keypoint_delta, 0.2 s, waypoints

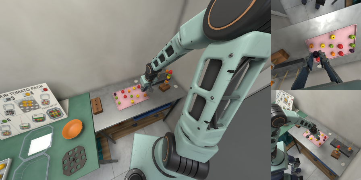R 72 582 455, -9 97 24, -93 0 -37, 23. Camera 716, 0 79 61, 100 0 0

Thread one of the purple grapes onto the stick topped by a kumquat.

R530469532496500498504500501
